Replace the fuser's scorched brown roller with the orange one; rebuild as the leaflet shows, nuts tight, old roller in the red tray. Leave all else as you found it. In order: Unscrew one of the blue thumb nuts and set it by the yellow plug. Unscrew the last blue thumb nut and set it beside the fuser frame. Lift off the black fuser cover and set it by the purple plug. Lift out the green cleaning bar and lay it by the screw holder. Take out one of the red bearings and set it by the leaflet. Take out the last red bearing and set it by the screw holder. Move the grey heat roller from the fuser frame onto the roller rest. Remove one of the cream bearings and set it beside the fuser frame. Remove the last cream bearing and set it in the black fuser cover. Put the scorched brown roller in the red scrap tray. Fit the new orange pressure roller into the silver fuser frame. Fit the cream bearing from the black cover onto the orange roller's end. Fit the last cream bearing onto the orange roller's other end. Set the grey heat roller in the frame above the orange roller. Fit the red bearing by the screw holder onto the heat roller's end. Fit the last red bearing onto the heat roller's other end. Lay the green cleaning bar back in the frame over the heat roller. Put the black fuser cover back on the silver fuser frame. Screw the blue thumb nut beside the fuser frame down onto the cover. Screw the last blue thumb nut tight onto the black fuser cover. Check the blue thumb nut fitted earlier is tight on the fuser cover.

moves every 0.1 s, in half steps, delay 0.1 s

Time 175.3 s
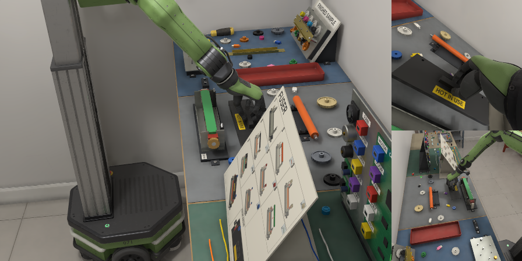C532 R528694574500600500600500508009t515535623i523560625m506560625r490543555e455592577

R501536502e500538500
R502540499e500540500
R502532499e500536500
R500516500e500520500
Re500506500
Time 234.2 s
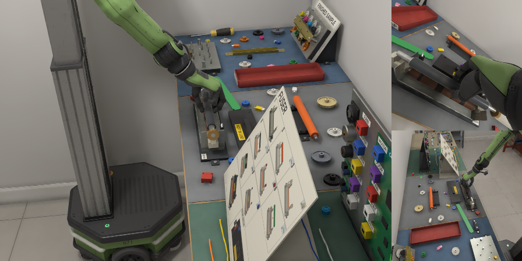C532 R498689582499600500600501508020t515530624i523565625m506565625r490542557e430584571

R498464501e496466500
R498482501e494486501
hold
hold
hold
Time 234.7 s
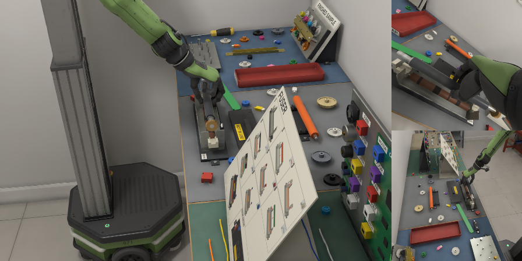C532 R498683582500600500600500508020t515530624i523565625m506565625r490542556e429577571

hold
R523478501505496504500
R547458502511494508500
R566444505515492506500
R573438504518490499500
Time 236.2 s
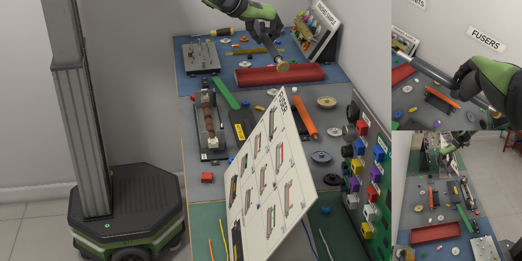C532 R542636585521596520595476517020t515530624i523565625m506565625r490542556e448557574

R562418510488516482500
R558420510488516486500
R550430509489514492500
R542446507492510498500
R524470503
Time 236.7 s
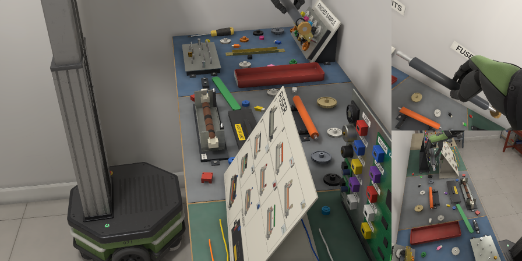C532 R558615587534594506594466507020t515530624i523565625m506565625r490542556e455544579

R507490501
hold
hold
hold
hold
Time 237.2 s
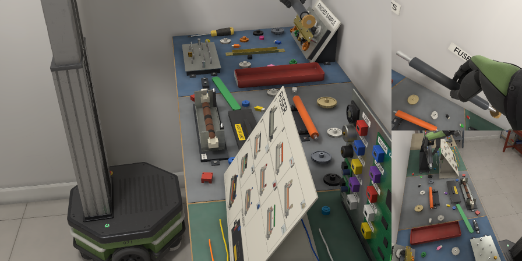C532 R560613587534594505594466507020t515530624i523565625m506565625r490542556e458541582

R502500504
hold
hold
R498498501
R499498503
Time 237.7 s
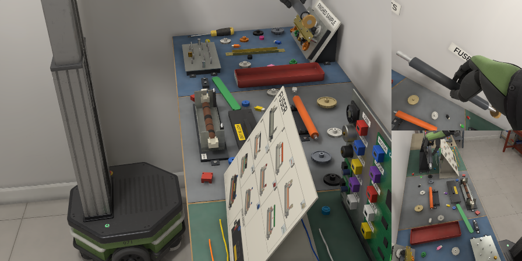C532 R560613587534594505594466507020t515530624i523565625m506565625r490542556e458541582

hold
R499500503
R498506501
R500514500e500514500
R500522500e500524500
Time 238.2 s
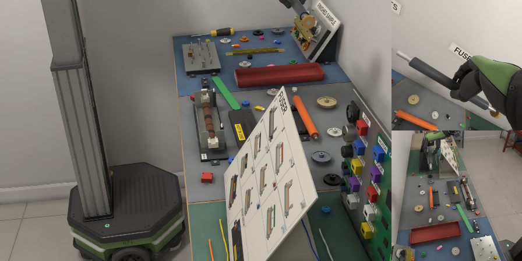C532 R560614588533594505594466507020t515530624i523565625m506565625r490542556e458541582

R502530499e501532502
R502534499e501536502
R501542502e501540502
R501548502e503542501
R501554502e503544501
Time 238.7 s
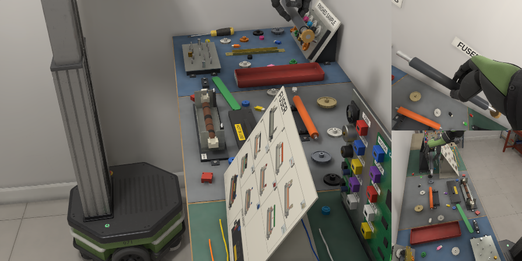C532 R560624587533594505594466507020t515530624i523565625m506565625r490542556e458550582

R501552502e503544501
R503548501e500544500
R503546501e500544500
R503544501e500544500
R503544501e500542500
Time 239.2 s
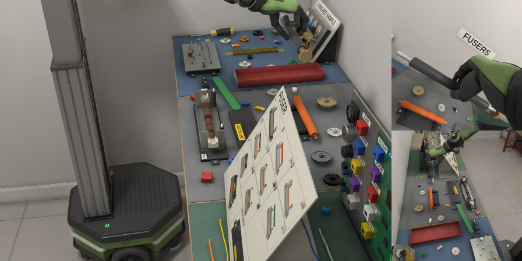C532 R560638588533594504594467506020t515530624i523565625m506565625r490542556e458563582

R503546501e501544502
R503548501t500513496i500494498r500501500e501544502
R503544501e500544500
R503542501e500542500
R502544499e500544500
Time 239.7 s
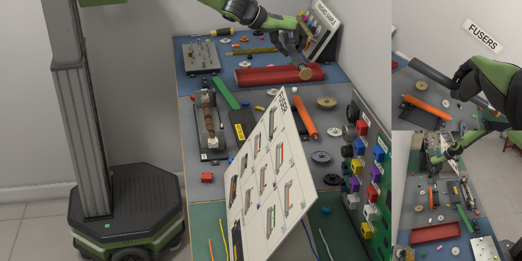C532 R560650588533594505594467506020t515530624i524565625m506565625r490543556e458575582

R502546499e500544500
R503546501e501544502
R503546501e501542502
R503546501e501542502
R503546501e500544500
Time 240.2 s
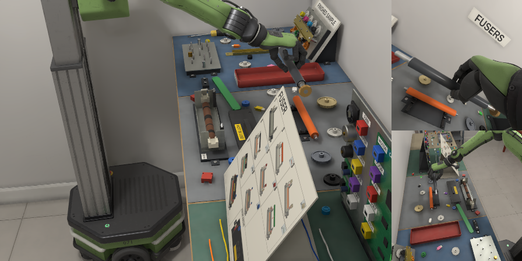C532 R560663587533594505594467506020t515530624i524565625m506565625r490543556e458588582

R503548501e500544500
R503546501e500544500
R503546501e500544500
R503546501e500544500
R503546501e500544500
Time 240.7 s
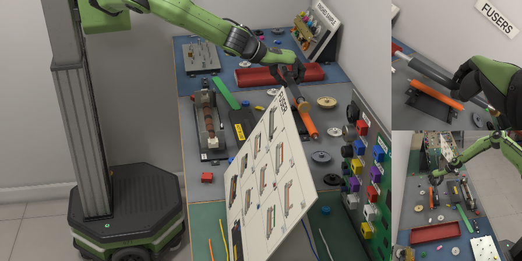C532 R560675587533594504594467506020t515530624i524565625m506565625r490543556e458600582

R503544501e500544500
R503544501e500544500
R503546501e500544500
R503544501e500544500
R503540501t502513497e500542500
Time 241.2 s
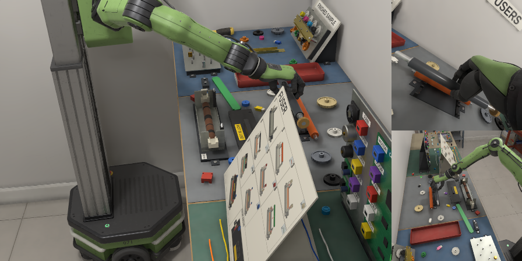C532 R560689588533594505594467506020t515530624i524565625m506565625r490543556e458615582

R503534501e497542499
R502526499e497532499
R500518500e500520500
R498508501
hold
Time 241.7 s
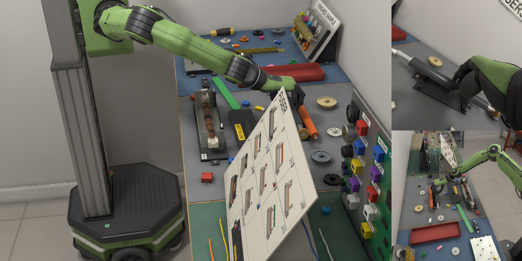C532 R560695587534594505594466507020t515530624i524565625m506565625r490543556e458622582

hold
hold
R501506502497502499500
R501508502495504498500
R499506503
hold
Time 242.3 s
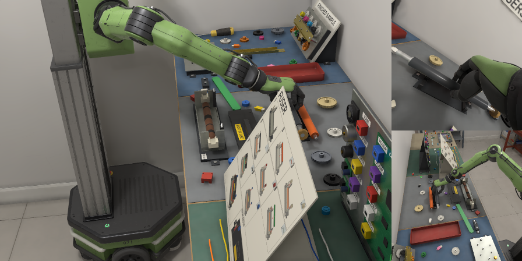C532 R560696588534594503594466506020t515530624i524565625m506565625r490543556e458623582

hold
R500498500
R500500500
R500510500e503508501
R500524500e501524502
R500536500e501536502
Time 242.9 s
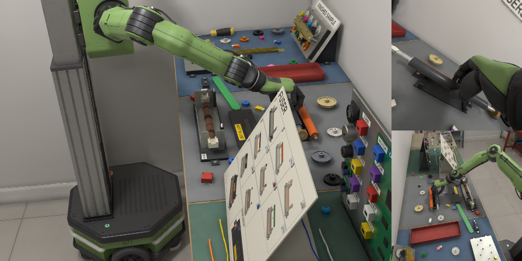C532 R560697588534594502594466506020t515530624i524565625m506565625r490543556e458624582

R500536500e501536502
R501524502e501524502
hold
hold
hold
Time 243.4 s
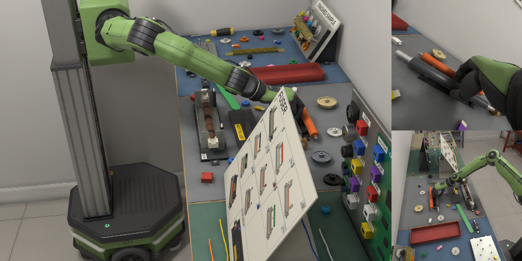C532 R560704588534594502594466506020t515530624i524565625m506565625r490543556e458631582

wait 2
Rt501508498i500496499m500495498
Rt500501500i500499500m500499500
Rt500499500i500501500m500501500
Rt500497500i500502500m500502500
Rt500496500i500504500m500503500
Rt500496500i500504500m500504500
hold
Rt500497500i500501500r500498504
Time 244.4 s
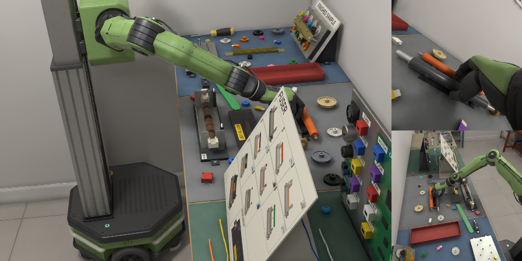C532 R560705588534594502594466506028t515526624i524570625m507569626r490543556e458631582

R500500500r500497506
Rr500497507
Rr500499506
R500500500
hold
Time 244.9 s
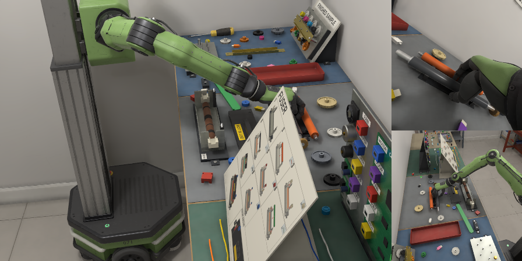C532 R560705588534594502594466506033t515523624i524571625m507571626r490540563e458631582

Rr500500501
Rr500500501
hold
hold
R500500500
R499500498
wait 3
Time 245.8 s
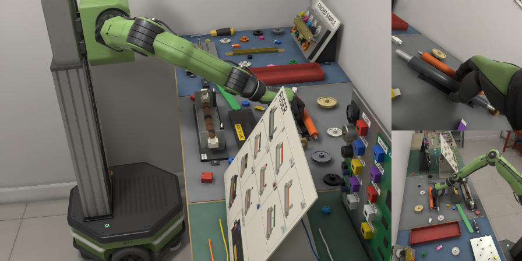C532 R560705587534594502594466506033t515523624i524571625m507571626r490540566e458631582

R501498502
R500494500e501492502
R500486500e501484502
R498476501e500474500
R498468501e500466500
R498460501e500460500
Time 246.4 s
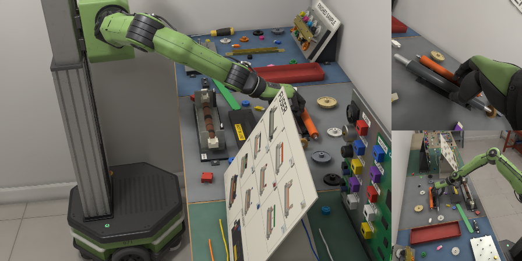C532 R560701587534594502594466506033t515523624i524571625m507571626r490540566e458628582

R500454500e500456500
R500446500e497454499
R500442500e497454499
R498450501e500456500
R496454502e500456500
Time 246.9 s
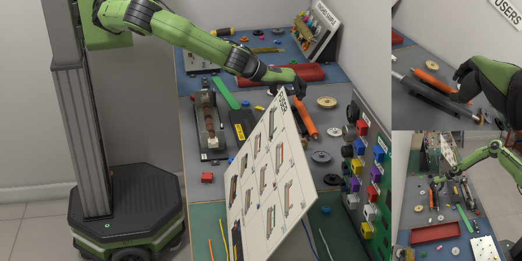C532 R560687587535594503593465506033t515523624i524571625m507571626r490540566e458616582

R496456502e500456500
R497452499e500456500
R497452499e500456500
R498452501e500456500
R496454502e500456500
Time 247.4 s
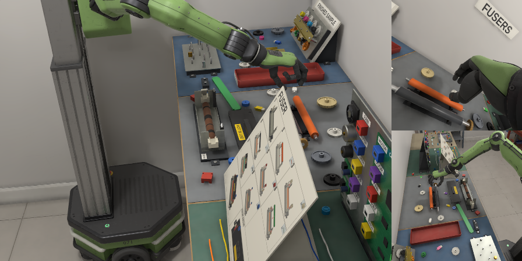C532 R560675587535594503593465506033t515523624i524571625m507571626r490540566e458604582

R496454502e500456500
R497452499e500456500
R497452499e500456500
R498454501e500456500
R496454502e500456500
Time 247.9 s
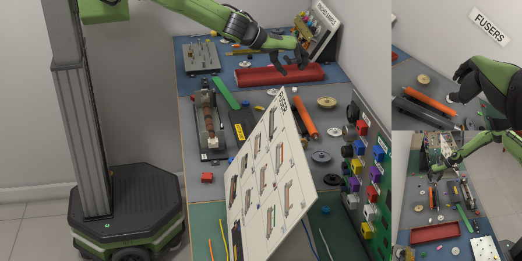C532 R560662587535594503593465506033t515523624i524571625m507571626r490540566e458591582

R496454502e500456500
R498452501e500456500
R497452499e500456500
R497454499e500456500
R498452501e500456500
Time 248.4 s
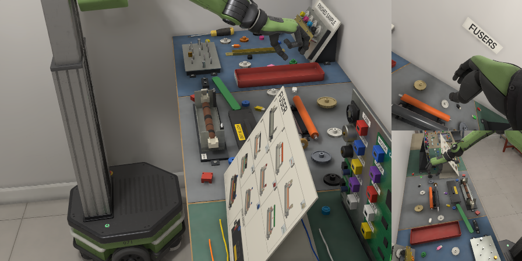C532 R560649587535594503593465506033t515523624i524571625m507571626r490540566e458576582

R498452501e501456502
R498454501e500456500
R496456502e500456500
R496462502e503456501
R498468501e503460501
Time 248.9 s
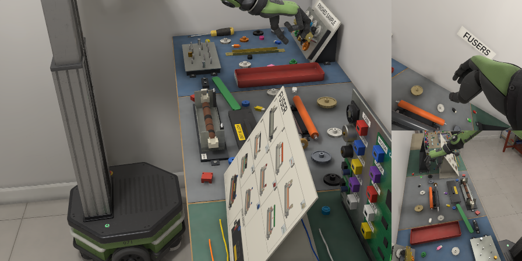C532 R560638587535594503594465506033t515523624i524571625m507571626r490540566e458566582

R500476500e503472501
R500486500e501484502
hold
hold
hold
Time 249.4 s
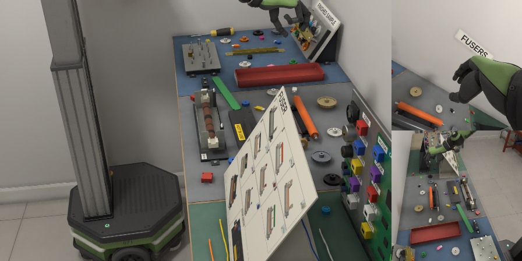C532 R560634587534594502594466506033t515523624i524571625m507571626r490540566e458560582

Rt500498500i499502501m500499499
Rt500490501i498512502m499488492
Rt500478501i496524501m498478477
Rt500470499i494529498m499477462
Rt500474498i494523497m502484459
Ri495513497m502494473
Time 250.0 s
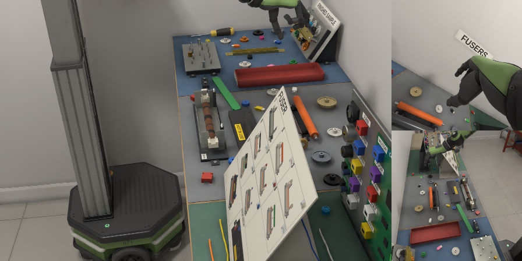C532 R560634587534594502594466506052t515504626i520593627m505550603r490540566e458560582

Rm500498490
Rm500500496
Rt500502500i499499500
R486512492503496501500t500513501i499491502
R466536475510490501500t500516501i499488501
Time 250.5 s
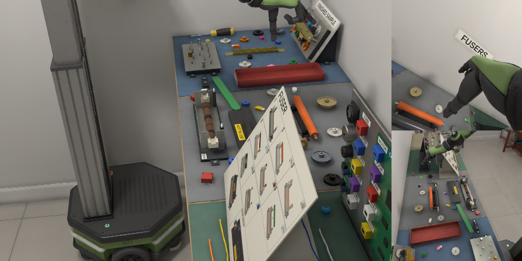C532 R560633587534594502594466506070t515489623i515605624m506544575r490540566e458560582

R449556460515486506500t500514500i500489500
R439566451517482514500t500513500
R435570451515484519500t500514500i500491499
R432570455512488523500t500514500i500488500
R432566455507492521500t500505500i500487500
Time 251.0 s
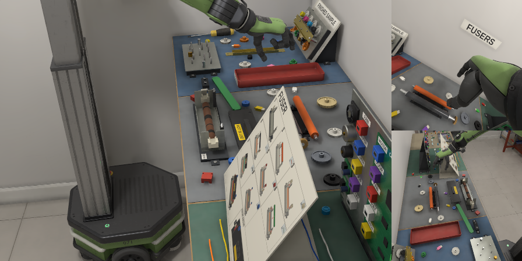C532 R546648577525595518595473514041t515511624i515589625m506544575r490540566e450574575

R430564454504496520500t500502500i500489500
R428566455503500519500t500501500i500495500
R428566455500502516500i500497500
R429566457496504514500t500503500
R430564458495506512500i500495500m500500499
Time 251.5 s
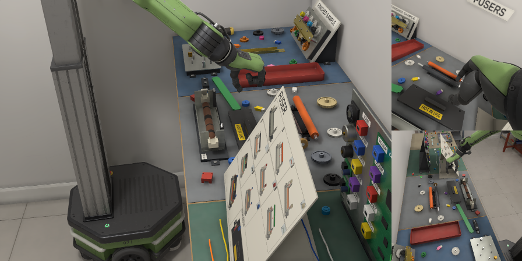C532 R526667565507597523598489516026t515518624i515575625m506544575r490540566e446582573

R427566458492506511500i500499500
R426566456491506509500t500505499i500495499r500500499
R431560460490508507500t500501500i500501500m500500501r500501500
R438554465488508504500t500499500r500500501
R458538477490506503500r500500501
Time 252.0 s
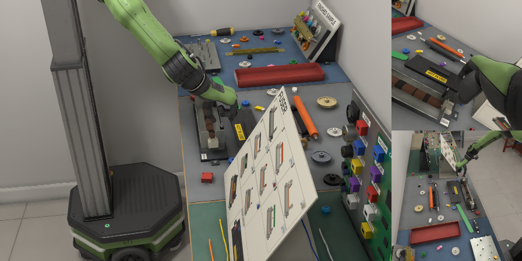C532 R506684553499599516599499510020t515523624i515571625m506543574r490540565e438590572

R482516492
hold
hold
hold
hold
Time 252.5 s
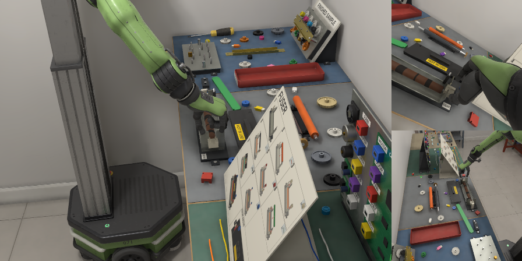C532 R500689550499599512600501508023t515520624i515573625m506543575r490540566e435592571

R500504500
R500510500
R500514500e497516499
R500510500e497512499
hold
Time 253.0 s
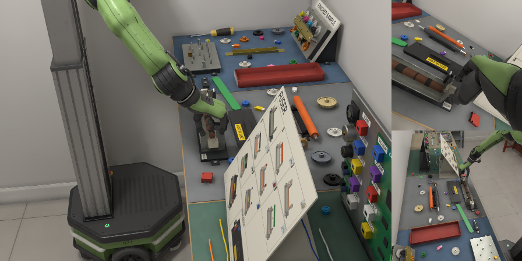C532 R500691550499599512600501508023t515520624i515573625m506543575r490540566e435594571

hold
hold
R501508502e500510500
R501522502e500524500
R500532500e500534500
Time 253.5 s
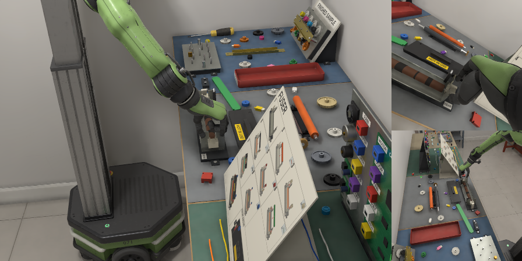C532 R500693551499599512600500508023t515520624i515573625m506543575r490540566e435595571

R501532497e500534500
R502520499e500522500
hold
hold
hold
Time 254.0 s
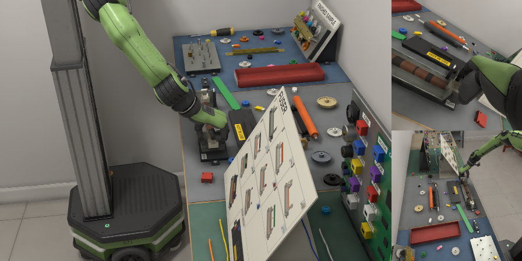C532 R501698550499599512600501508023t515520624i515573625m506543575r490540566e435601571

R498500501
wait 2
Rt500501500
R497500499t500505500i500495500
hold
Rt500505500i500495500
